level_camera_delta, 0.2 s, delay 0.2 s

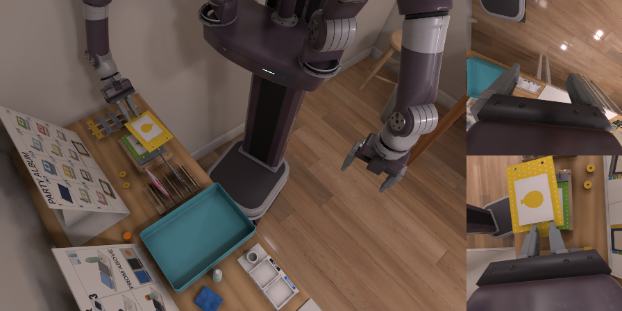R -322 853 721, 34 86 -38, -71 -2 -70, 23. L 372 655 382, 0 100 0, 82 0 -57, 94. Base. Camera 1765, 5 83 55, 100 -6 0

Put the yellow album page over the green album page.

R507523512493512490477 L500500500500500500500 B500500500
